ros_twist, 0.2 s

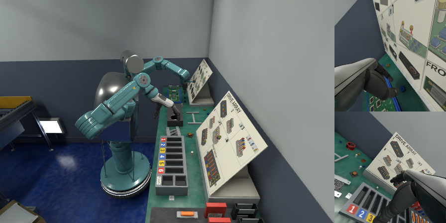R 339 -420 241, 0 0 -100, 94 -35 0, 96, tips 15 -12 123, 21 106 124, 4 106 125. L 612 232 64, 0 0 -100, -22 -98 0, 11, tips 15 -28 124, 15 -65 125, 7 -44 74. Base. Camera 237 -1116 701, 13 85 -52, 99 -17 -3

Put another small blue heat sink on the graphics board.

right_twist: {linear: {x: 0.000, y: 0.000, z: 0.000}, angular: {x: 0.00, y: 0.00, z: 0.00}}
right_gripper: {position: 0.096}
right_thumb: {thumb_x: 0.000, thumb_y: 0.000, thumb_z: 0.000}
right_index: {index_x: 0.000, index_y: 0.000, index_z: 0.000}
right_middle: {middle_x: 0.000, middle_y: 0.000, middle_z: 0.000}
left_twist: {linear: {x: 0.002, y: -0.005, z: -0.007}, angular: {x: 0.00, y: 0.00, z: 0.00}}
left_gripper: {position: 0.011}
left_thumb: {thumb_x: 0.000, thumb_y: 0.000, thumb_z: 0.000}
left_index: {index_x: 0.000, index_y: 0.000, index_z: 0.000}
left_middle: {middle_x: 0.000, middle_y: 0.000, middle_z: 0.000}
cmd_vel: {linear: {x: 0.000, y: 0.000}, angular: {z: 0.00}}
